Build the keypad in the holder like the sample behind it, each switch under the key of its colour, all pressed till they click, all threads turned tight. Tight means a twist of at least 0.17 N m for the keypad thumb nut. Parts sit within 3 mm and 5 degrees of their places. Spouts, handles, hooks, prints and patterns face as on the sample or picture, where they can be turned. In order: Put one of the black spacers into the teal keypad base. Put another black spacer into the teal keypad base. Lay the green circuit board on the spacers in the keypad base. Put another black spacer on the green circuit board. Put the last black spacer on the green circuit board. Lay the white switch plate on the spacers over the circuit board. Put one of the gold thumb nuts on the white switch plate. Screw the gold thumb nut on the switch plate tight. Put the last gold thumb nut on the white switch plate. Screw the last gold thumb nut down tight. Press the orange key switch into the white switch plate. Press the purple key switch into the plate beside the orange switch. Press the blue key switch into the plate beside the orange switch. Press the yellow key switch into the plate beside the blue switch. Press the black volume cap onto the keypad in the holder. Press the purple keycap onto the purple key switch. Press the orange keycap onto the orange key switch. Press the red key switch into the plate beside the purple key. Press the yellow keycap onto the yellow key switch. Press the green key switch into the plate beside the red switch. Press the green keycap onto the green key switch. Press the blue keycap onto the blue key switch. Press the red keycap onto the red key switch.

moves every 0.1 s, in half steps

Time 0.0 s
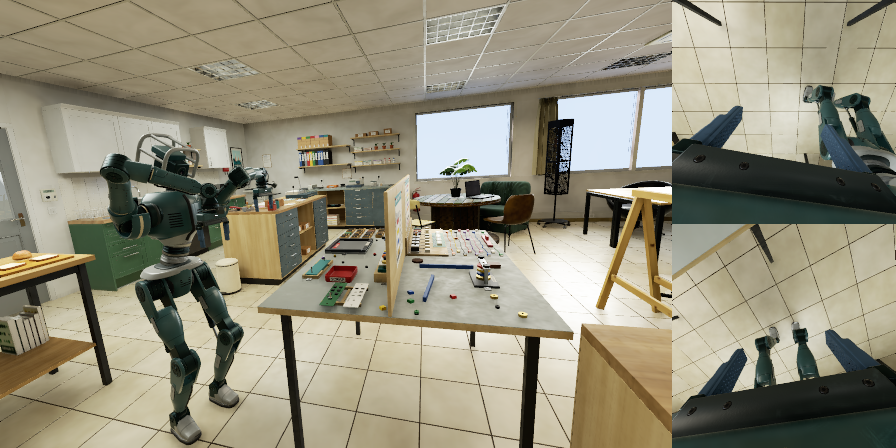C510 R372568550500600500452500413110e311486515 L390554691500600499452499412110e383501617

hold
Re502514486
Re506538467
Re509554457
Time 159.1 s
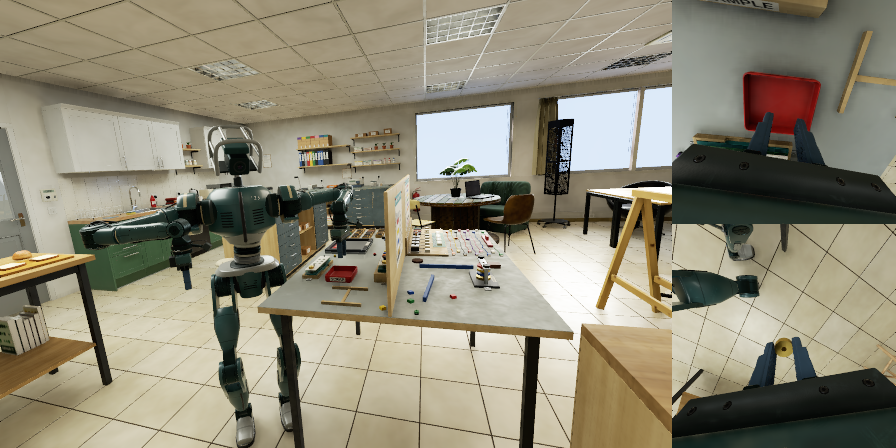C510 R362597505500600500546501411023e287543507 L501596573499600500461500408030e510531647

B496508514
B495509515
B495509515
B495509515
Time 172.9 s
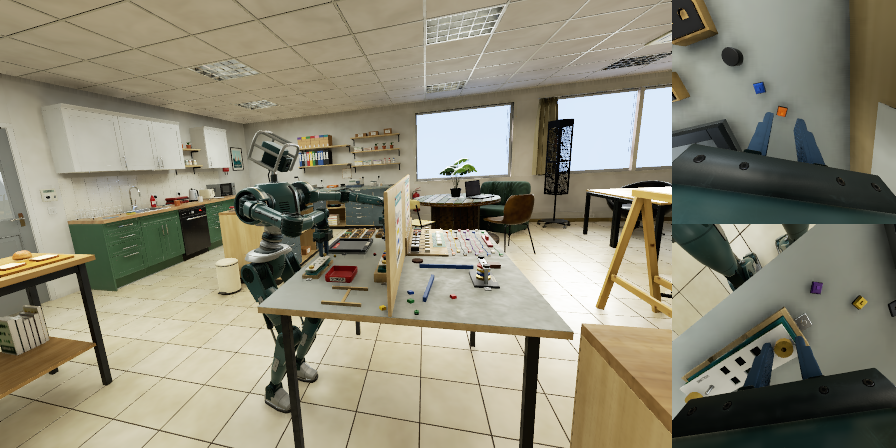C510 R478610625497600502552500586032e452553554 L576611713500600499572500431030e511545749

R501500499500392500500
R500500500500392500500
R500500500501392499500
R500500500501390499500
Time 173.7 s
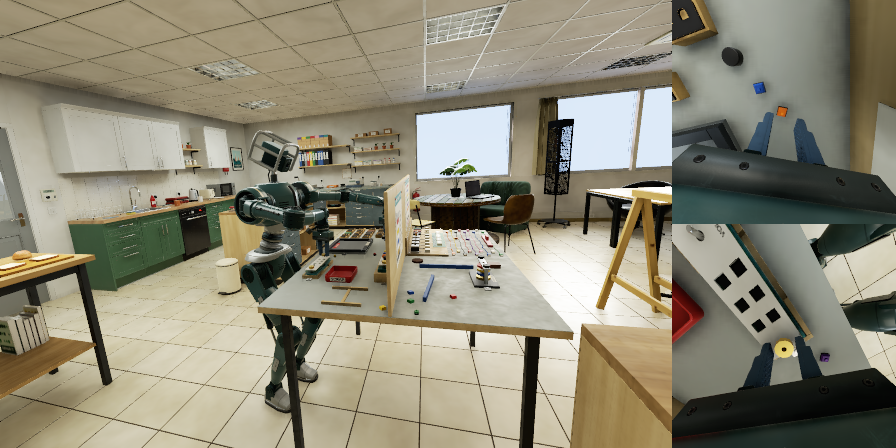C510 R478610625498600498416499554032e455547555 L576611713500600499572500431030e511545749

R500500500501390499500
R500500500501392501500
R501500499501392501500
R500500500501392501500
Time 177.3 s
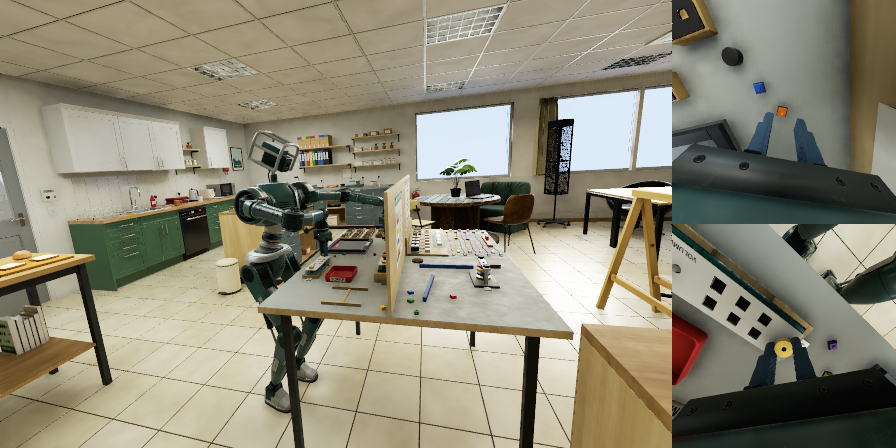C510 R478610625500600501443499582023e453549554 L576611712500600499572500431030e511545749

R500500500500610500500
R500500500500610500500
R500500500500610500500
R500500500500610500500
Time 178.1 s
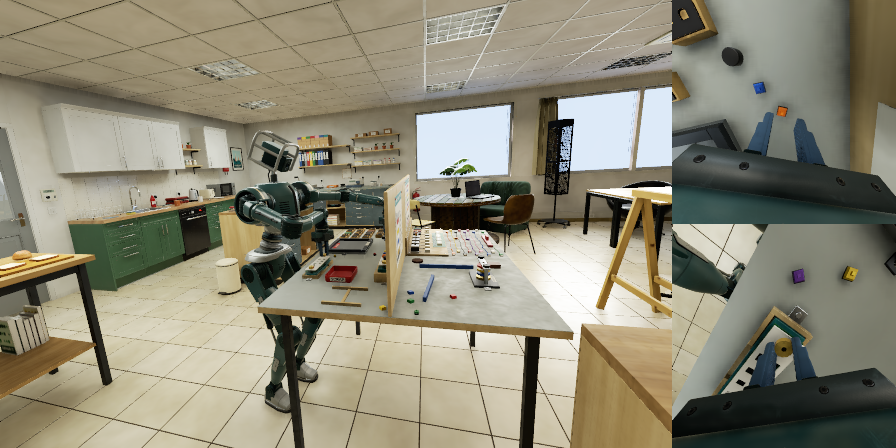C510 R478610625500600500588500547023e451557554 L576611713500600499572499431030e511545749

R500500500500602500500
R500500500500566500500
R500500500500526500500
hold
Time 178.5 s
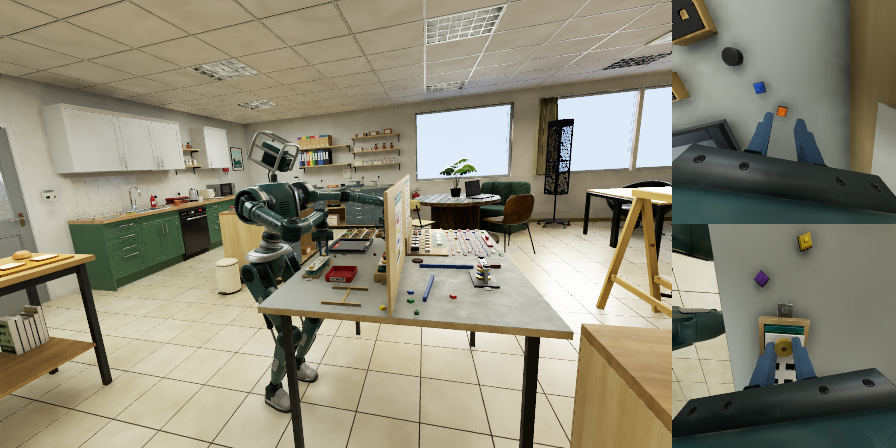C510 R478610625500600500600500501023e451560555 L576611713500600499572500431030e511545749

hold
R500500500500494500510
R500500500500484500509
R500500500500450500500
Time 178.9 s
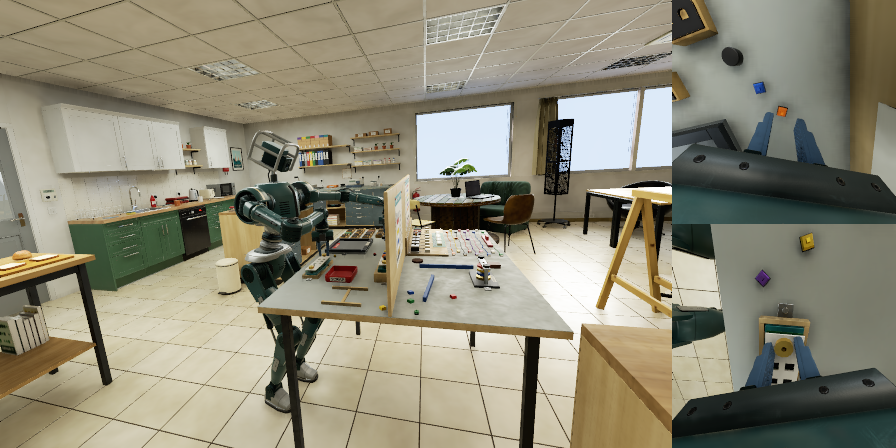C510 R478610625500600500600500506032e451559555 L576611712500600499572500431030e511545749

R500500500500414500500
R500500500500396500500
R500500500500392500500
R500500500500392500500
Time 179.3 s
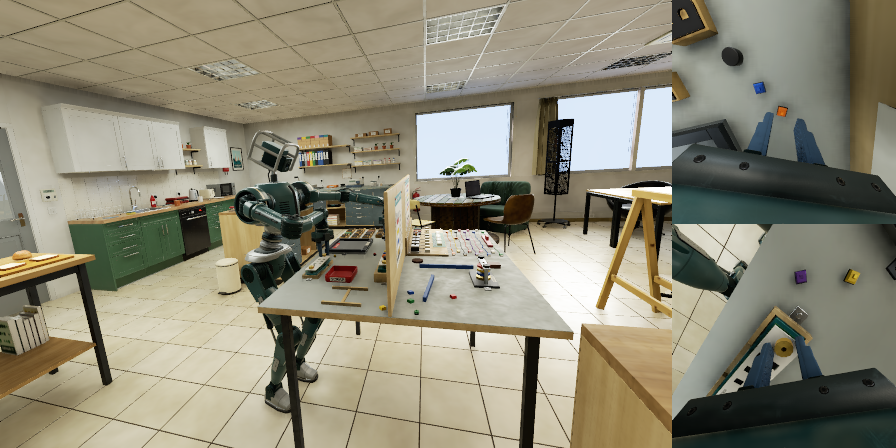C510 R478610625500600500580500559032e452556554 L576611712500600499572500431030e511545749

R500500500500392500500
R500500500500390500500e507474501
R500500500500392500500
R500500500500392500500
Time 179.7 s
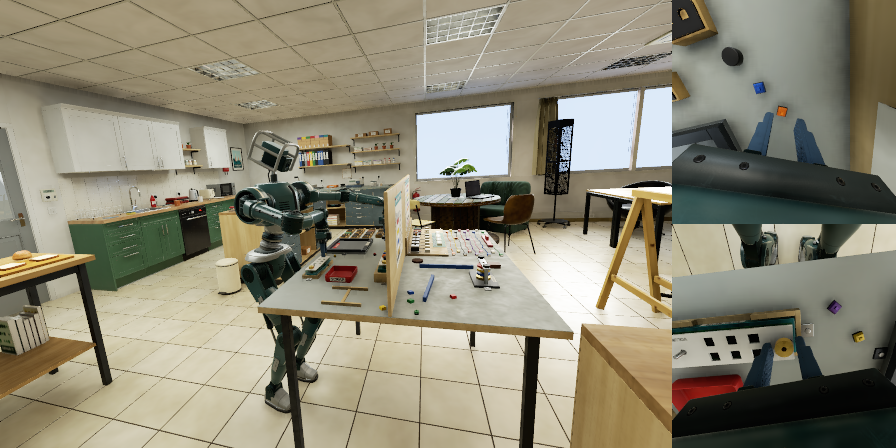C510 R478610625500600500506500600032e453551554 L576611712500600499572499431030e511545749

R499500501500392500500
R500500500500390500500
R500500500500392500500
R500500500500392500500
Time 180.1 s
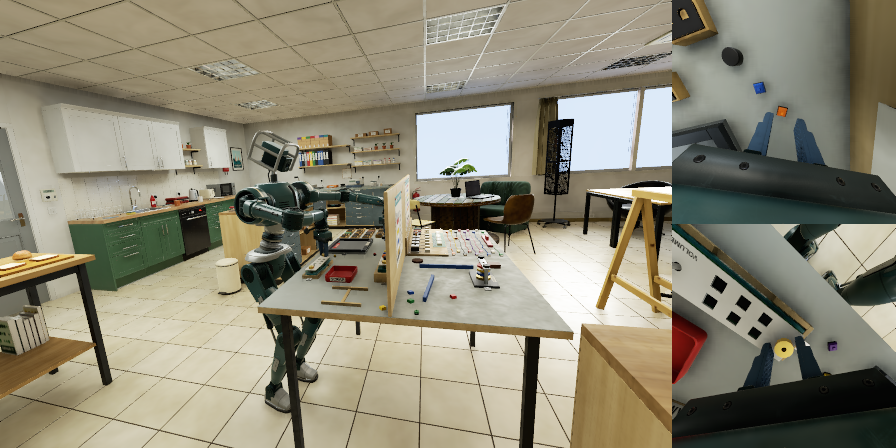C510 R478610625500600500434500575032e453548554 L576611713500600499572500431030e511545749

R500500500500392500500
R500500500500392500500
R500500500499394501500
R500500500500392500500
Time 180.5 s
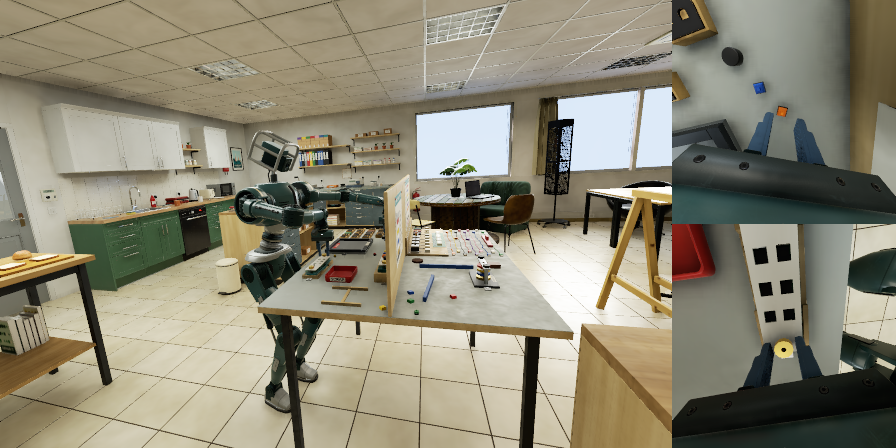C510 R478610625500600500400500507032e454545554 L576611712500600499572500431030e511545749

R500500500500390500500
R500500500500392500500
R500500500500392500500
R500500500500394500500e504478504
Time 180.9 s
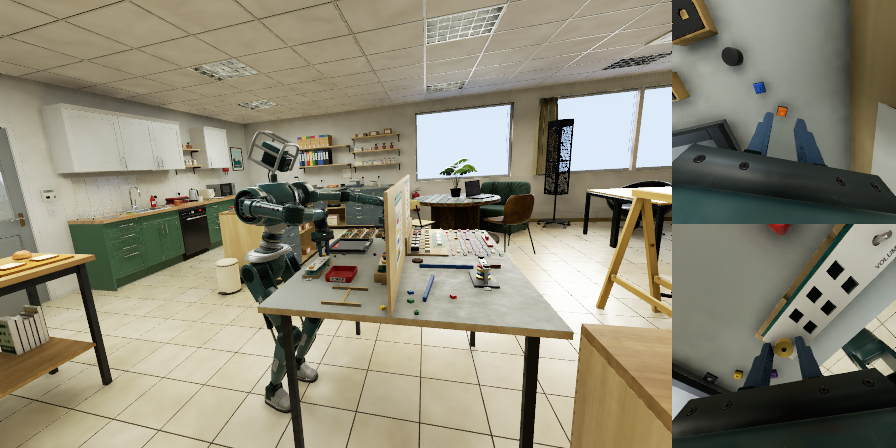C510 R478610625500600500424500435032e455542554 L576611712500600499572500431030e511545749

R500500500499392501500
R500498500499392501500
R500500500501390501500
R500500500501390501500
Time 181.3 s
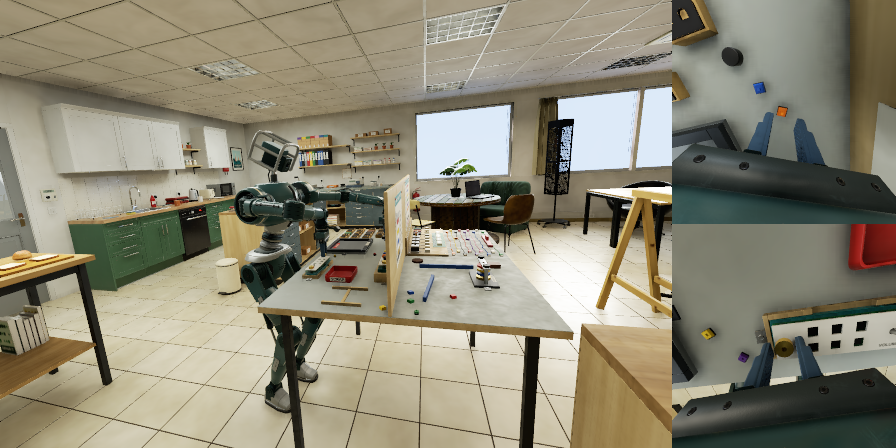C510 R478610625500600501491500400032e455539555 L576611713500600499572500431030e511545749

R500500500500390500500
R500500500500394500500
R500500500500400500500
R500500500500436500500
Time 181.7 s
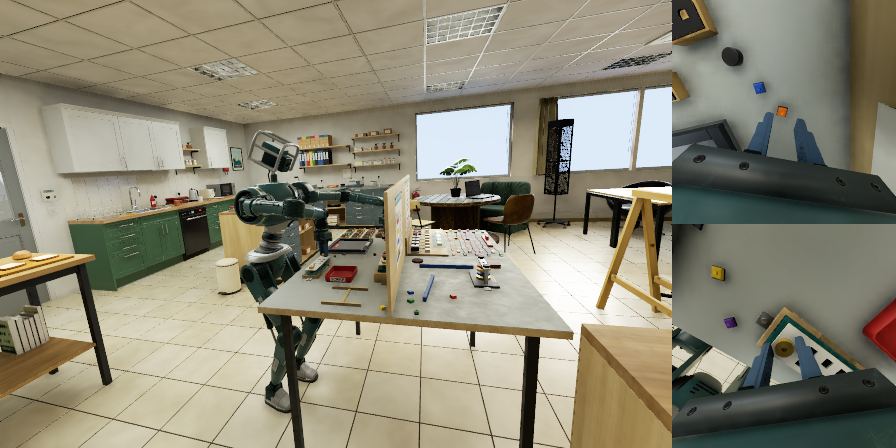C510 R478610625499600501563501422032e455537555 L576611713500600499572499431030e511545749

R500500500500474500500
hold
hold
R500500500500508500484
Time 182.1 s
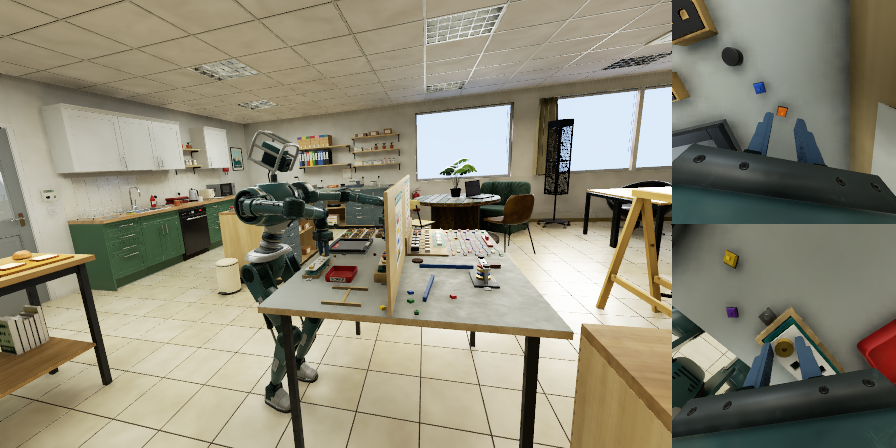C510 R478610625499600501572501430032e456537555 L576611713500600499572500431030e511545749

R500500500500518500500
R500500500500552500500
R500500500500586500500
R500500500500604500500
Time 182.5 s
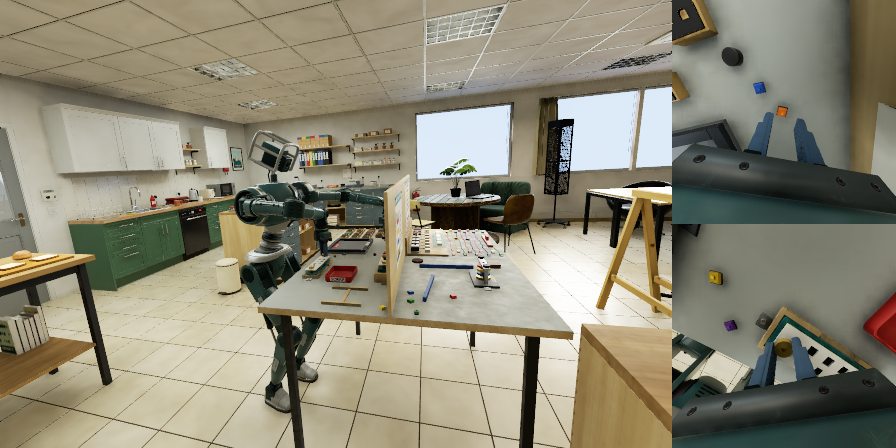C510 R478610625499600501551501414023e455538555 L576611713500600499572500431030e511545749

R500500500500608500492
R500500500500610500500
R500500500500608500500e499506499
R500500500500610500500
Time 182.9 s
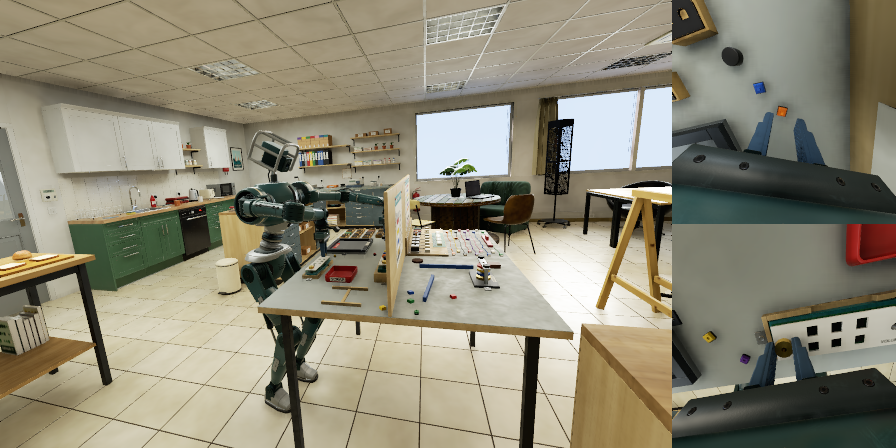C510 R478610625500600501467501405023e455540554 L576611712500600499572499431030e511545749

R500500500500608500500
R500500500500608500500
R500500500500602500500
R500500500500580500500
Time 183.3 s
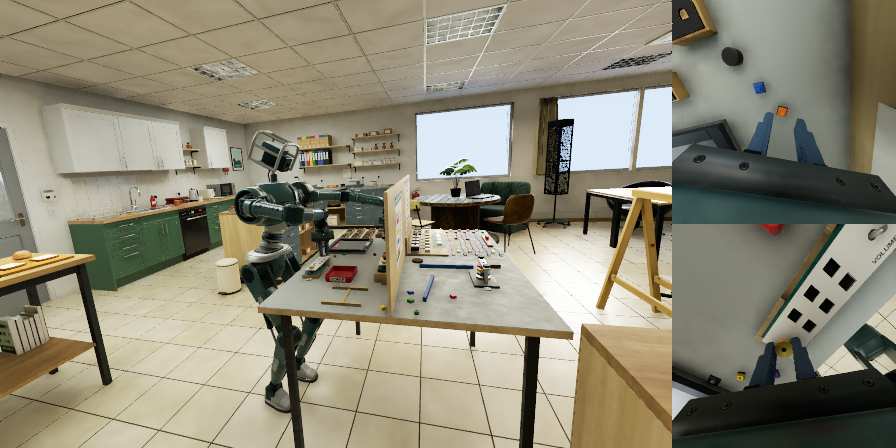C510 R478610625500600501411500454023e454543554 L576611712500600499572500431030e511545749

R500500500500554500500
R500500500500540500500
R500500500500536500500
R500500500500534500500
